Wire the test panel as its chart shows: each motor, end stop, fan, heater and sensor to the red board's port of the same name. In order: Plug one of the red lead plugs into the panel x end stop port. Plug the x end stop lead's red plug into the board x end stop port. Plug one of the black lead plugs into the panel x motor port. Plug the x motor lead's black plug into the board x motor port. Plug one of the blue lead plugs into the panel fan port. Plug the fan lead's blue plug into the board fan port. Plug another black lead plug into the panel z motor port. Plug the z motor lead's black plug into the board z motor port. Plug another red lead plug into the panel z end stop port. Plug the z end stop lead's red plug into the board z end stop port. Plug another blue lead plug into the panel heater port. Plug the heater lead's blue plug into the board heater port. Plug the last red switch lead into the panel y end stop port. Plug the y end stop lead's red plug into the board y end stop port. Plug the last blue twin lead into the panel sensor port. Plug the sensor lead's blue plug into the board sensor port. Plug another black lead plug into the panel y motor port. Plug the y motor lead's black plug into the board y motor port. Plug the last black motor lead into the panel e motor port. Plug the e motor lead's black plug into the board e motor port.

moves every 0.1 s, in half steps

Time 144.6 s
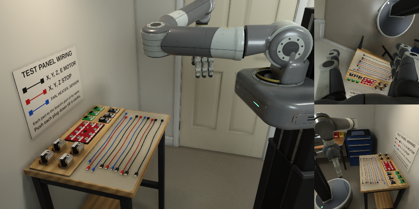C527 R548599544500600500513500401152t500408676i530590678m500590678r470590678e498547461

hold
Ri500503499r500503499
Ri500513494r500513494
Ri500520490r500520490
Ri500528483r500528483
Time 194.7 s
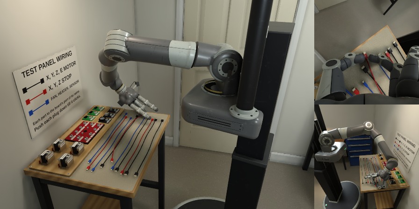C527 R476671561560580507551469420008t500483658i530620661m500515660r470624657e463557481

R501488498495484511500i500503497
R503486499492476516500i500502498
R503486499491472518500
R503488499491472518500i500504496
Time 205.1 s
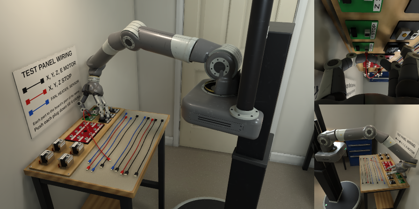C527 R405664546487586450596497471002t500486658i530597675m500511660r470594677e474556520

R497512496
R498512499500500500500
R499508502510500498500
R500504504521498498500
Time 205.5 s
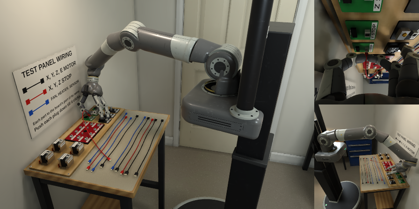C527 R405665546489588454596496471002t500486658i530597675m500511660r470594677e473556518

R501502507529496497500
R502500510529496497500
R501498512530496495500
R501498512529496497500
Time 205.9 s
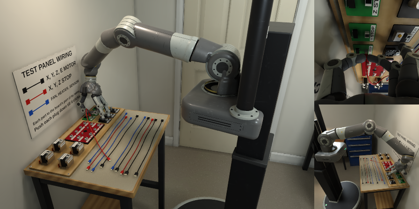C527 R405665547493596472596499472002t500486658i530595676m500512660r470594677e470550507

R500498509519498498500
hold
hold
hold
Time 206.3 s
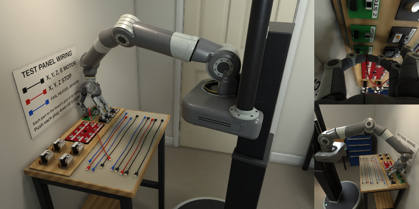C527 R406665548494597477596500473002t500486658i530595676m500512660r470594677e469547502

R498500504503500499500
Rt500512491m500481489
R498502504t500517487m500473482r500501499
R498506504t500518486m500472481
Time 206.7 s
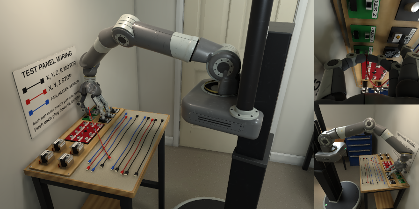C527 R406665548494597478596500473002t500486658i530595676m500512660r470594676e469547502

R498508504t500519486m500471480
R499512506
hold
R500512504r500499500
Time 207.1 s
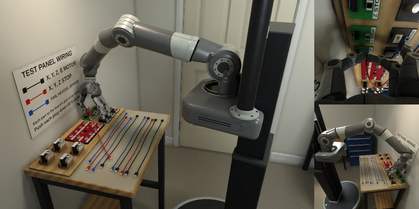C527 R405665548493597478596501473002t500486658i530595676m500512660r470595676e469548502

hold
hold
hold
hold
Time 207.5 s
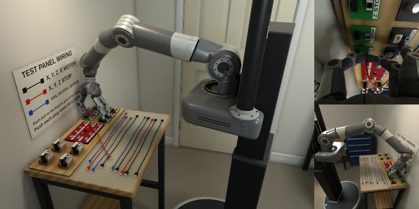C527 R405665548494597478596500473002t500486658i530595676m500512660r470594676e469548502

R500512504
R500516504
R501520503
R501522503
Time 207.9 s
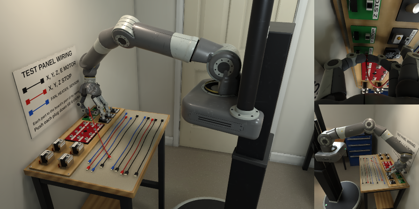C527 R405666548494597478596500473002t500486658i530596675m500512660r470594676e468549502

Rt500518487i500499501m500470479
hold
hold
hold
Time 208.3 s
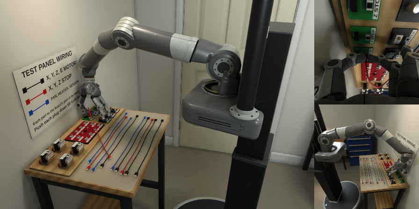C527 R405666548496597478596498473002t500486658i530596675m500512660r470594676e468550502

R503506504
R501498503
R501496503
hold
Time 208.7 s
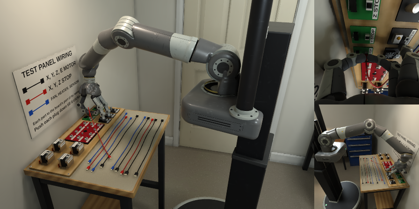C527 R406666548495597478596498473002t500486659i530595676m500511661r470594676e468549502

hold
hold
R500504504
R500510504
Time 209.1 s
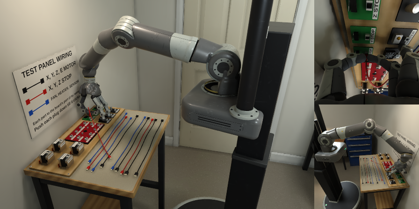C527 R405666548495597478596499473002t500486659i530596676m500511661r470594676e468549502

hold
hold
R501506503
R501502503
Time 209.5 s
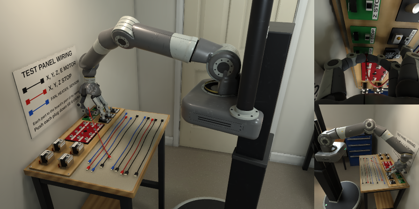C527 R406666548495597478596499473002t500486659i530596676m500511661r470594676e468549502

R501500503
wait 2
R501502503t500510494m500484490
R501504503t500499500i500499500m500499500
Rt500498500i500499500m500501500
R500504504t500497500i500500501m500503500
R501500507t500495500i500500501m500504500
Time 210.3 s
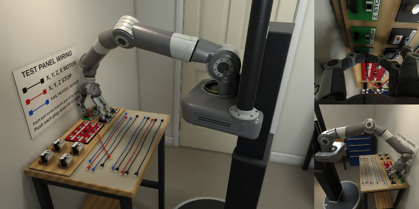C527 R406666549495597478596499473003t500485659i530596675m500512661r470594676e468549502

R502492510i500501500m500504500r500502499
R504476518i500503498r500504498
R503456524t500495500
R502428523
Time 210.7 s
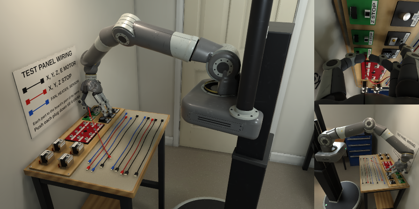C527 R407661552494597478596500473009t500483658i530599675m500516661r470597674e470546503

R500408518500498500500t500495501r500501500
R498396512496492498500t500495501
R500396504493484496500
R513410480491480495500
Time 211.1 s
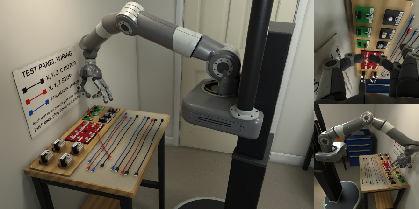C527 R408643554495597477597499476011t500482658i530600674m500516661r470598674e474536504

R529430452491480495500t500496501
R546464427490478493500t500501500i500508496r500509495
R556490417490478493500t500503499i500515491m500499499r500515491
R557504412490480493500t500504499i500516490r500516490
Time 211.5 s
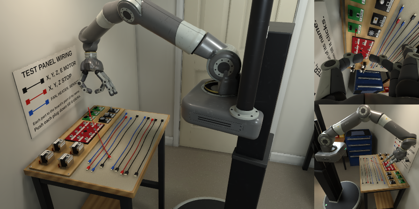C527 R417632540503595470600495494013t500480659i530607670m500516661r470605670e477524497

R557506412489480495500i500515489r500513491
R557506410491478495500i500511491r500509494
R557506412492478494500r500507495
R557506412490480493500t500501500i500504496r500505496
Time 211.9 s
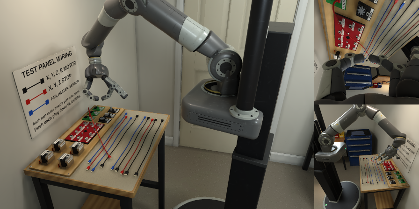C527 R429633521510593465599493510010t500482658i530622659m500515660r470619661e481515486

R557508412490480493500r500505496
R552512412491480495500i500502499r500504497
R547520409491480495500
R534538412492480494500
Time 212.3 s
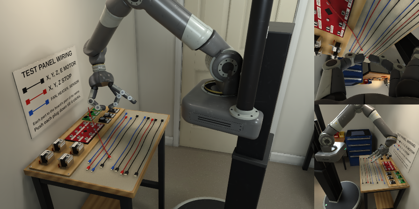C527 R441636501519590461596491525009t500483658i530626656m500515660r470625657e484509478

R521552416492480494500
R512564421491480495500
R506568422491480495500
R504570423491482495500
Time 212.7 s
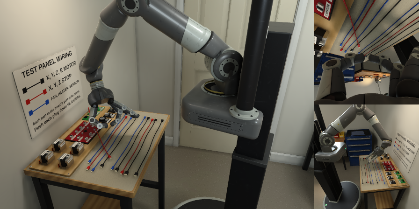C527 R444649483528587460591489540009t500483658i530624657m500515660r470625657e479516472

R502568427493484496500
R503558437496490498500
R503544450
R501530467
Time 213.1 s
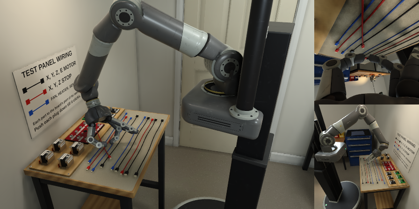C527 R444662469534585459587488548009t500483658i530624657m500515660r470624657e474525467

R501518480
R500508491
hold
hold
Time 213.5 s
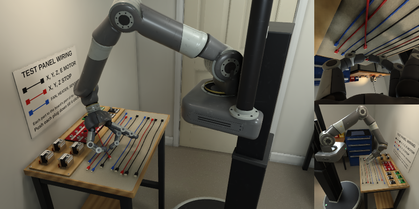C527 R444664466533585459587489547009t500483658i530624657m500515660r470624657e473526465

hold
R501504498511500510500
R504510497522498518500
R505510494527498521500
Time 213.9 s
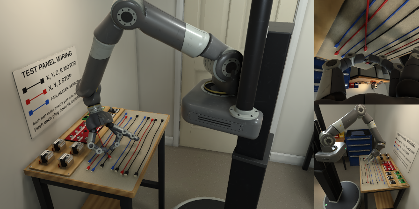C527 R445666466526591468588491547009t500483658i530624657m500515660r470624657e475523460

R503510495529498522500
R502510496529498522500
R504512497527498521500
R502514496522498518500
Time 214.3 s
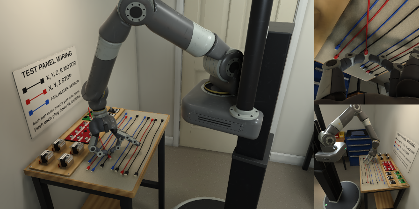C527 R445669466511599487588496547009t500483658i530624657m500515660r470624657e482518447

R501518498518498514500
R501520498
R504518500504500502500
R512510506
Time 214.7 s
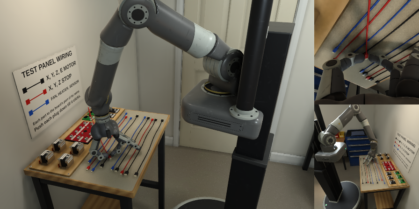C527 R445672466507600493588497547009t500483658i530624657m500515660r470624657e483519443

R525502513
R528498515
R530498516
R528500516
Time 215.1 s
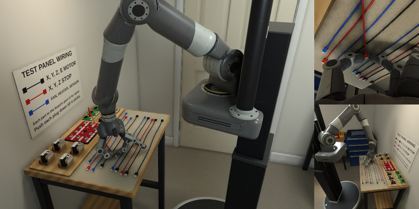C527 R451673469507600493588497547009t500483658i530624657m500515660r470624657e484517445

R526500516
R514494507
R503486499
R498480499496500495500
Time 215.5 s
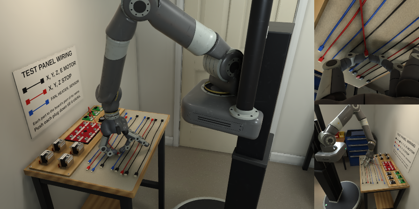C527 R454671470507600493588497547009t500483658i530624657m500515660r470624657e485515447

R497478501489502490500
R497482505482502486500
R495486504476502481500
R495488504471502478500
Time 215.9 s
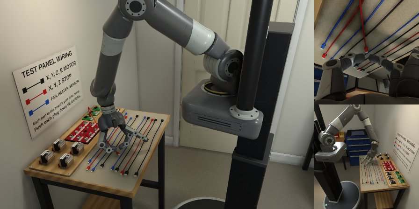C527 R453667470518596479588493546009t500483658i530624657m500515660r470624657e482515453

R495490504471502478500
R497490505471502478500
R497490505473502479500
R498494504482502486500
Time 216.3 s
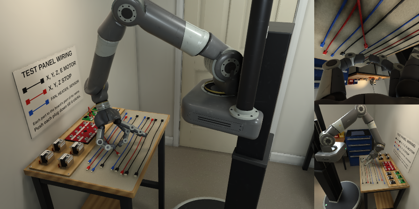C527 R453664471532586461588489547009t500483658i530624657m500515660r470624657e476521466

hold
hold
hold
R508516511500488500500
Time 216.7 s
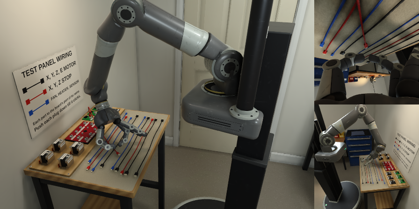C527 R453664471533585460587489548009t500483658i530624657m500515660r470624657e475522468

R516530517500476500500
R515532514500480500500
R507526508500492500500
R500518500500498500500
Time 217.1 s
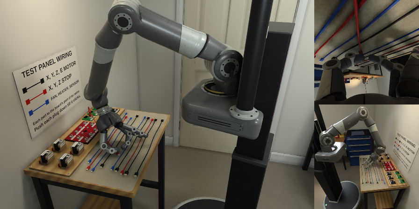C527 R456671474537585463581489557009t500483658i530624657m500515660r470624657e472528467

R492510494
R488506489
R484506487
R483510489
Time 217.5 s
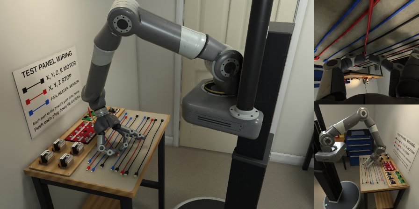C527 R453672472537585463581489558006t500485656i530624657m500515660r470624657e471530467

R487514491t500497502
R492512494
hold
hold
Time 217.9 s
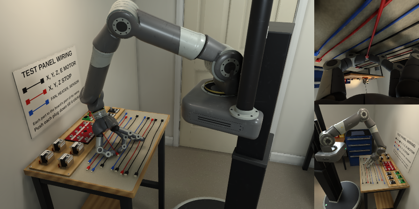C527 R452673471537585463581489558007t500485657i530624657m500515660r470624657e470531466

hold
Rt500496503
hold
Rt500503502m500495500
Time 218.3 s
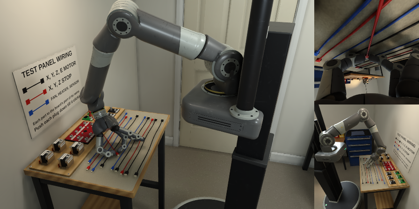C527 R452673471537585463581490558007t500485657i530624657m500515660r470624657e470531466

R497502501t500504501
Rm500495500
Rt500500499m500497498r500499501
Rt500501499i500497503m500495497r500494505
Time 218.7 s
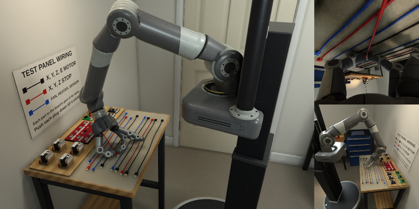C527 R451673471537585463581490558003t500486658i530624657m500513661r470624657e470531466

Ri500495504r500493506
Ri500494505r500492506
Ri500496504r500493505
Ri500494505r500494504
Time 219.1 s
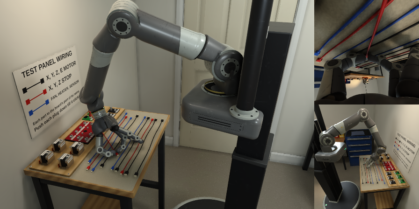C527 R451673471537585463581489558003t500486658i530620661m500512660r470615665e470531466

Ri500496503r500496503
hold
hold
hold
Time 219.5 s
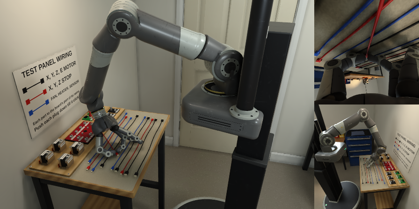C527 R451673471538585464581489558003t500486658i530617663m500512660r470612667e470531466

R500496500t500505498i500499500m500492496
R500488500t500509495i500498501m500486492r500497502
R500478500i500498501r500494504
R500470500i500499500m500485491r500493504
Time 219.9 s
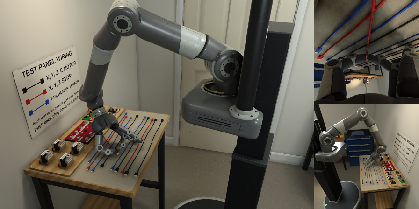C527 R451670471537585464581489557002t500486658i530610669m500512660r470608670e471529466

R500474500t500507496i500499500m500488494r500492504
R500484500t500506497m500491495r500493504
R500492500i500502499r500492504
Ri500503498r500493503
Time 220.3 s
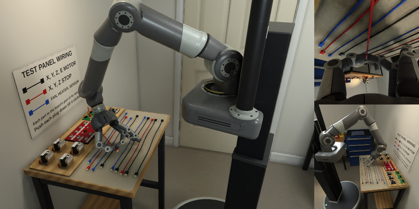C527 R451666471537585464581489557002t500486658i530605672m500512661r470599674e473526466

Rr500495502
hold
R500500504502500501500
R497494519511506501500
R496486534521514504500
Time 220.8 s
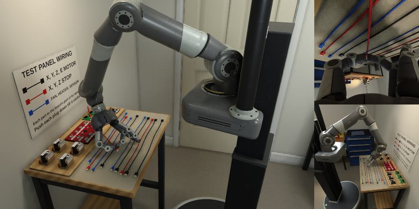C527 R451666473536587466582487555002t500486658i530604673m500512661r470595676e474525465

R497484541528518507500t500506496m500490494
R495482545530520507500t500507495m500488493
R494482546530520507500t500509495m500486492
R493484548532520508500t500510494m500484490
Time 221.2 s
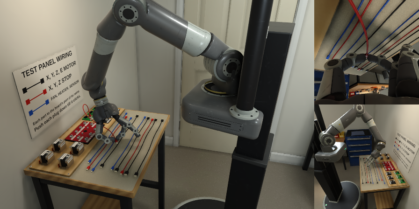C527 R450663483528594480590482539002t500486658i530604673m500512661r470595676e478520459

R496484547533520506500t500511493m500483489
R495484545533520506500t500512492m500481488
R494484546532520508500r500499501
R492484546532520508500
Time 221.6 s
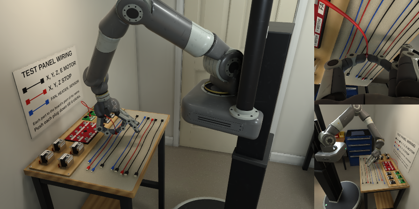C527 R448659494521598499596479519002t500486658i530604673m500512660r470595676e482517450

R494484546531518505500
R492486546531518505500
R491486545532520508500
R489488544533520506500
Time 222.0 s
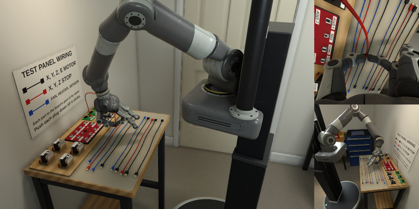C527 R447656505518597518598481500002t500486658i530604673m500512660r470594677e483521440

R481492542533520506500
R471496539532520508500
R465500534532518508500
R459504528531518505500
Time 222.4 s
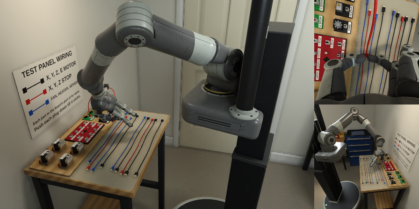C527 R441654514518591538598488481002t500486658i530604673m500512660r470594677e482532429

R446510522527516505500
R436516519522512505500
R436516519512508504500
R443514515504502502500
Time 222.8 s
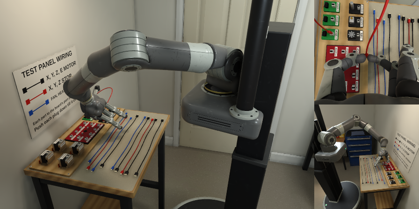C527 R428657518520584550595495470002t500486658i530604673m500512660r470594677e477548427

R458510512t500511493i500503498m500483489
R474506507t500508495m500487493r500499500
R487502503t500507496m500489494
Rt500506497m500491495
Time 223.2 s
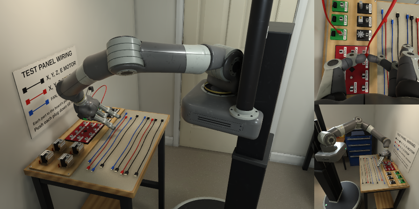C527 R422658520520584550595495470002t500486658i530604673m500512661r470594677e474552430

hold
Rr500501500
hold
hold
hold
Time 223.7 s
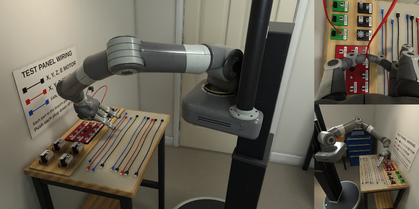C527 R422658520520584550595495470002t500486658i530604673m500512661r470594677e474552430

R498514517
R497526532
R499526529t500506496m500490494
R503518513500498500500m500491495
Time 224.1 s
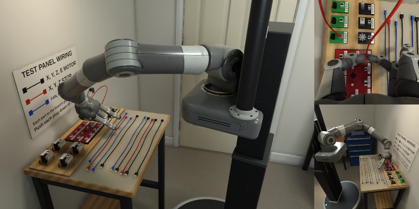C527 R421663525520584550595495470002t500486658i530604673m500512661r470594677e472555433

R503510504
R501506503
R501506503
R500506500497500501500m500490494
